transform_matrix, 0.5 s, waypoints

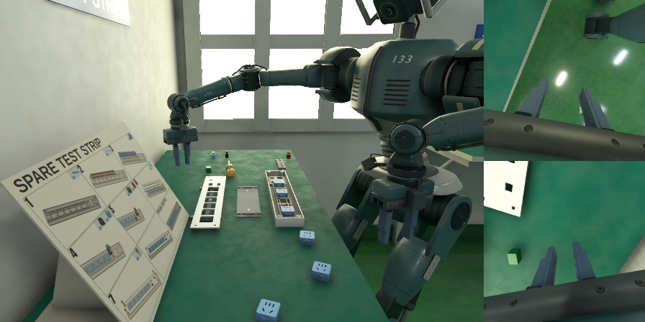R 525 -467 65, 0 0 -100, 100 4 0, 26. L 305 230 60, 0 0 -100, -98 22 0, 50. Base. Camera 868 581 402, -47 -83 -30, -87 49 0
right matrix: -0.035 0.999 -0.003 0.525 0.999 0.035 0.005 -0.467 0.005 -0.003 -1.000 0.065; gripper: 0.026
left matrix: -0.220 -0.975 0.001 0.305 -0.975 0.220 0.003 0.230 -0.004 0.000 -1.000 0.060; gripper: 0.050
base: 0.000 0.000 0.000

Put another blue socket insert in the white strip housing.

left matrix: -0.220 -0.975 0.000 0.305 -0.975 0.220 0.004 0.230 -0.004 0.000 -1.000 0.059
base: 0.014 0.016 -0.223
